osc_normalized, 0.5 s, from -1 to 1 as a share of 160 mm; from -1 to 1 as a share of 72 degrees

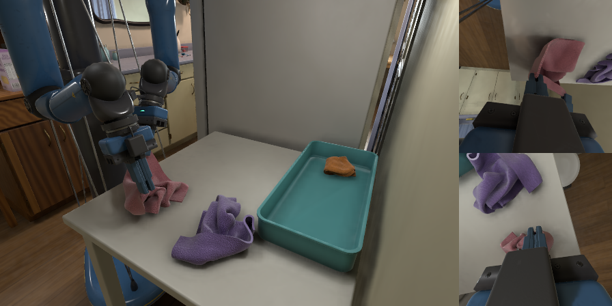R 429 -234 905, 30 1 -95, -18 -98 -7, 5. L 289 -115 904, 15 -48 -86, 99 5 14, 4. Base. Camera 824 -530 1218, -47 76 -45, 85 53 0

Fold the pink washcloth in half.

[0.133, 0.246, 0.411, 0.160, -0.072, -0.306, 0.86, 0.362, 0.425, 0.418, 0.051, -0.127, 0.006, 0.93, 0.000, 0.000, 0.000]
